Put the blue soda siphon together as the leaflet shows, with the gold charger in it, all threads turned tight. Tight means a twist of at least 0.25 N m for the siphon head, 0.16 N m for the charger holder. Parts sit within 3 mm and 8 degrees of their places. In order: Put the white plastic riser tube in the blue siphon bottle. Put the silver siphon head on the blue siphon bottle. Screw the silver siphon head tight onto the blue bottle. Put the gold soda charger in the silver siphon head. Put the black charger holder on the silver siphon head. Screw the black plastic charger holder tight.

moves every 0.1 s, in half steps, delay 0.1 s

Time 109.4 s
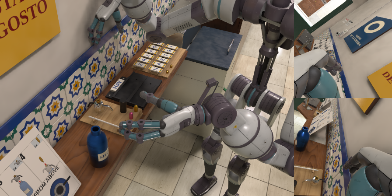C542 R462668539500600500427500431119t521486652i530630654m506630655e518704615 L497650402407501536536498593119t521513652i530370654m506370654e642727423

hold
Ri499500500m500498500
Ri497500500m500476498
Ri494500500m501446482
Ri493500499m502435454
Rm502455450
Rm502482466
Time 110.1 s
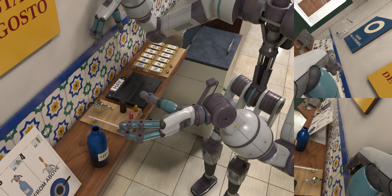C542 R462668539500600500427500431094t521486652i524628654m507573632e518704615 L497650402407501536536498593119t521513652i530370654m506370654e642727423

hold
Rm500498492
Rm500499494
R505502489m500500496e499492510 L511502497
R512504472e497478526 L529504494
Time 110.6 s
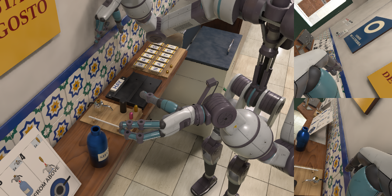C542 R462668539500600500427500431083t521486652i522626654m508554594e518704615 L497650402407501536536498593119t521513652i530370654m506370654e642727423

R523508448e492456543 L540506491
R534510424e482428555 L543506487
R541512408e472430534 L532504490
R542516404e465462490
R539516401
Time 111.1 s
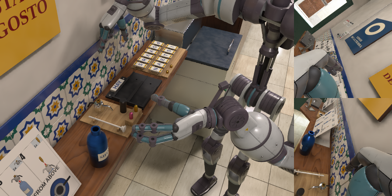C542 R468670526500600501427501432083t521486652i522625654m508554593e514689625 L506651401407501536536498593119t521513652i530370654m506370654e651729421

R539516399e457480454
R540512401e456478450
R542512404496498501500e464502429
R537512419
R527506441
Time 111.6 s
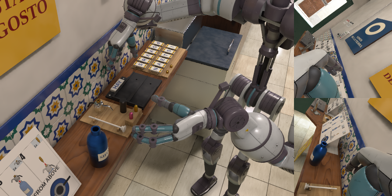C542 R480675497500600501427500432083t521486652i522625654m508554593e502685610 L506652400407501536536498593119t521513652i530370654m506370654e651729421

R514504466
R504502487
hold
hold
hold
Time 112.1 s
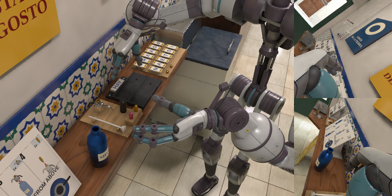C542 R484676489500600500427500431083t521486652i522625654m508554593e500688601 L506652400407501536536498593119t521513652i530370654m506370654e651729421

B501502496
B503506487
B505513474
B508519461
B510524449
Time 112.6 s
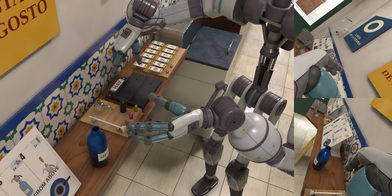C542 R483676492500600499425499434083t521486652i522625654m508554593e504688604 L502652403408501540540498592119t521513652i530370654m506370654e648729418

B512528440
B514531434
B516533430
B516533428
B516533428
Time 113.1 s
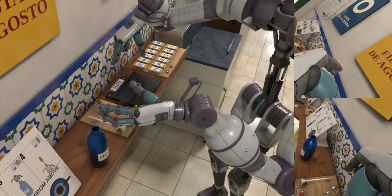C542 R485676511500600499412499453083t521486652i522625654m508554593e530688616 L483652420420501560560498580119t521513652i530370654m506370654e627729402

L500500500 B515531432
B513529438
B511525447
B509520457
B506515468
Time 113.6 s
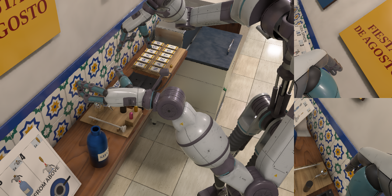C542 R490676531500600499403499476083t521486652i522625654m508554593e560688621 L466652443437501578578498563119t521513652i530370654m506370654e602729390

B503509481
hold
hold
hold
hold
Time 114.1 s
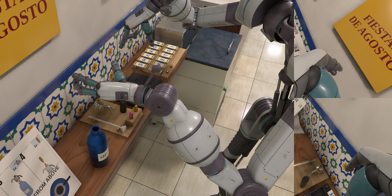C542 R493676536499600500402499483083t521486652i522625654m508554593e568688621 L463652450442501582582498558119t521513652i530370654m506370654e595729388

hold
hold
hold
hold
R496506486503496503500t500501500i500499500
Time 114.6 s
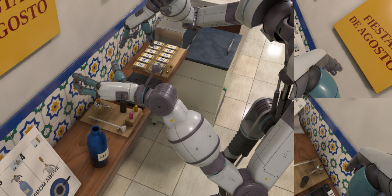C542 R492676536500600500402500483083t521486652i522625654m508554593e568688621 L463652450442501582582498558119t521513652i530370654m506370654e595729388

R488516468509490505500t500504501i500495500
R482528447517482507500t500507501i500493500
R476538431522476510500t500509501i500494499
R476544423524474511500t500510500i500494498
R479544421522472510500t500510500i500493499
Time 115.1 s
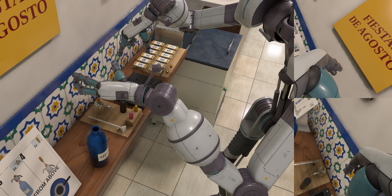C542 R489682526494599511405497470070t522494653i522615655m508554593e561690615 L463652450442501582582498558119t521513652i530370654m506370654e595729388

R481546422523472508500t500510500i500492500
R482548424523472508500t500510500i500491500
R484548425523470508500t500511500i500490500
R488550426523470508500t500511500i500489500
R490552424521470508500t500511500i500489500
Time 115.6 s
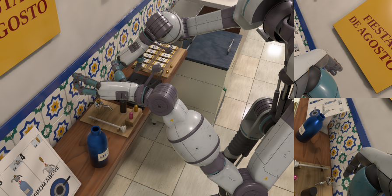C542 R483695506481594530416500446047t522510653i522602655m508554593e550694600 L463652450442501582582498558119t521513652i530370654m506370654e595729388

R492554425519470505500t500510500i500490500
R495556428519470505500t500510500i500496500
R501558430519470505500t500499500i500498500
R508558429518468503500t500507499i501490499m500500497
R511558432516466501500t500501500i500498500m500500499
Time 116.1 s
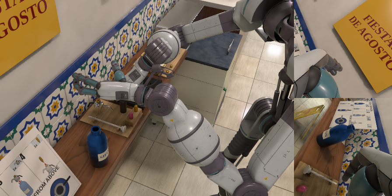C542 R481708488467586540432508427027t522525653i522590655m508554593e544698587 L463652450442501582582498558119t521513652i530370654m506370654e595729388

R516560438515466500500t500504500m500500501
R521560441511466499500
R521550456507474498500
R518534472504482499500
R510516488500490500500
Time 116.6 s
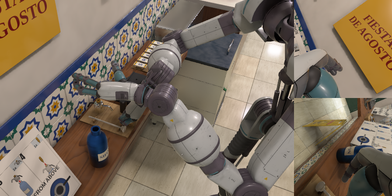C542 R485725469454579540458520411023t522528653i522588655m509554593e543702578 L463652450442501582582498558119t521513652i530370654m506370654e595729388

hold
hold
R500500500
hold
hold
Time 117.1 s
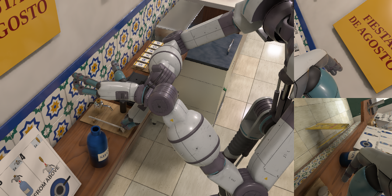C542 R486727468452579538462520410023t522528653i522588655m509554593e543702578 L463652450442501582582498558119t521513652i530370654m506370654e595729388

R500502500
hold
hold
hold
R497514503i500499500
R493530509502500499500t500504499i500496499m500500498
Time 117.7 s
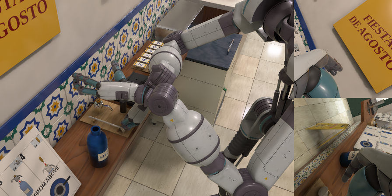C542 R486728468452579538462520410023t522528653i522588655m509554593e543702578 L463652450442501582582498558119t521513652i530370654m506370654e595729388

R490544514t500501500i500499500m500500499
R489548518500498500500t500501500i500499500
R489552518t500499501i500502501m500500501e515504519
R489550516500500500500i500501500
R493544509
